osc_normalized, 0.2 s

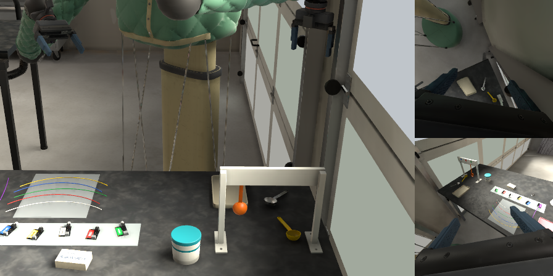R 513 -16 376, 20 83 -52, 98 -16 13, 110. L 80 650 410, 0 0 -100, 0 100 0, 110. Camera 1632 1374 900, -73 -53 -43, -59 80 2

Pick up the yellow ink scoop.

[0.000, 0.000, 0.000, 0.000, 0.000, 0.000, -1.00, -0.001, -0.001, -0.003, 0.000, 0.000, 0.000, -0.93]
